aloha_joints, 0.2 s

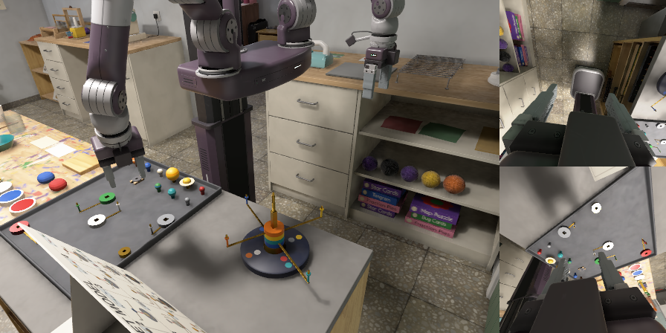R joints 74 38 20 96 -23 40 -36, 104 -550 210, -29 12 -95, -33 -95 -2, 58. L joints -12 14 28 106 0 31 12, 396 118 283, 0 0 -100, 0 -100 0, 94. Torso joints 828. Base. Camera 784 -838 621, -60 62 -51, 74 67 -6
[-0.203, 0.252, 0.488, 1.854, 0.002, 0.550, 0.201, 1.00, 1.298, 0.666, 0.343, 1.680, -0.401, 0.692, -0.628, 0.62, 0.828, 0.000, 0.000, 0.000]

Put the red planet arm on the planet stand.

[-0.203, 0.251, 0.488, 1.854, 0.000, 0.549, 0.203, 1.00, 1.436, 0.685, 0.334, 1.650, -0.554, 0.633, -0.836, 0.62, 0.828, 0.000, 0.000, 0.000]
